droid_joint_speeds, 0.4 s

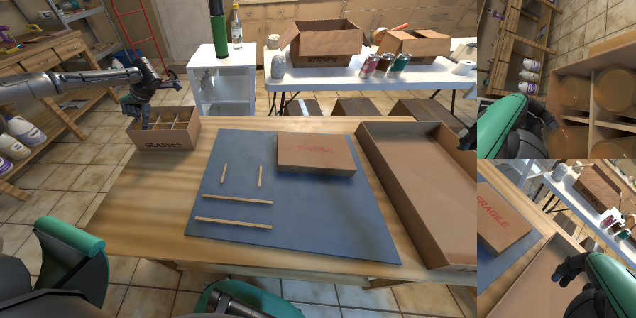R joints 107 85 -89 113 90 -62 8, 502 -326 205, 0 0 -100, 93 37 0, 60, tips 15 9 124, 23 84 125, 7 85 125, -10 40 66, -21 39 60. L joints 118 65 -125 81 60 -87 73, 504 559 99, -38 18 -91, -46 -89 2, 29, tips 15 -15 124, 15 -74 125, 6 -45 62, -10 -43 56, -22 -42 51. Torso joints 209. Base. Head 20 40. Camera 151 29 474, 60 26 -75, 34 -94 -6

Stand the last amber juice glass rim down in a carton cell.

[0.00, 0.00, 0.00, 0.00, 0.00, 0.00, 0.00, 0.37, 0.000, 0.000, 0.000, 0.000, 0.000, 0.000, 0.000, 0.000, 0.000, 0.000, 0.000, 0.000, 0.000, 0.000, 0.000, -0.01, 0.00, 0.00, 0.00, -0.01, 0.01, 0.01, 0.85, 0.000, 0.000, 0.000, 0.000, 0.000, 0.000, 0.000, 0.000, 0.000, 0.000, 0.000, 0.000, 0.000, 0.000, 0.000, 0.000, 0.000, 0.000, 0.000, 0.00, 0.00]
